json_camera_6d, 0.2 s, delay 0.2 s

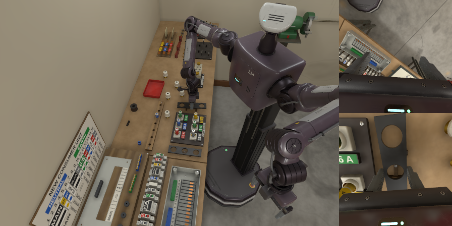R 158 -58 1601, 5 64 77, 9 -77 63, 49. L 322 283 756, 5 63 77, 43 69 -59, 110. Base. Camera 1249, -5 -63 -77
{"right": {"position": [0.158, -0.058, 1.601], "rotation": [-0.994, -0.040, 0.097, 0.093, -0.771, 0.630], "gripper": 0.049}, "left": {"position": [0.322, 0.283, 0.756], "rotation": [0.902, -0.363, 0.235, 0.429, 0.685, -0.589], "gripper": 0.110}, "base": [0.000, 0.000, 0.000]}

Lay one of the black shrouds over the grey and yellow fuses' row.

{"right": {"position": [0.156, -0.077, 1.516], "rotation": [-0.897, 0.367, -0.246, -0.439, -0.677, 0.591], "gripper": 0.039}, "left": {"position": [0.323, 0.282, 0.756], "rotation": [0.902, -0.362, 0.236, 0.429, 0.685, -0.589], "gripper": 0.110}, "base": [0.000, 0.000, 0.000]}
